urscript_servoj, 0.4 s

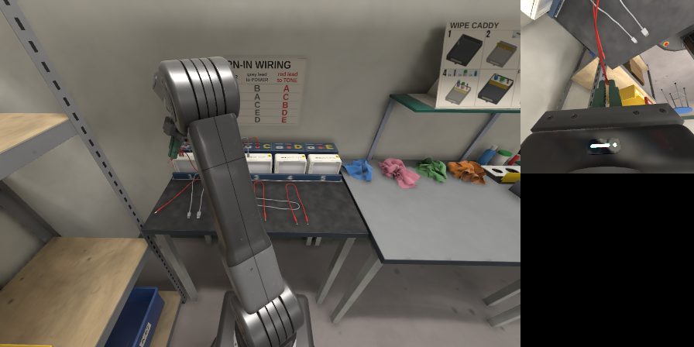R joints -34 35 57 27 90 69, 496 351 244, -27 36 -89, -59 -80 -14, 6. Torso joints 368. Base. Head 3 38. Camera -82 6 623, 79 4 -62, 5 -100 0
servoj([-0.6009, 0.6024, 0.9900, 0.4699, 1.5700, 1.1971])
rq_move(241)
set_torso([0.368])
set_base([0.000, 0.000, 0.0000])
set_head([0.0522, 0.6623])

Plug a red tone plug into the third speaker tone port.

servoj([-0.6227, 0.5232, 0.8474, 0.2875, 1.6178, 1.2987])
rq_move(255)
set_base([0.000, 0.000, 0.0003])
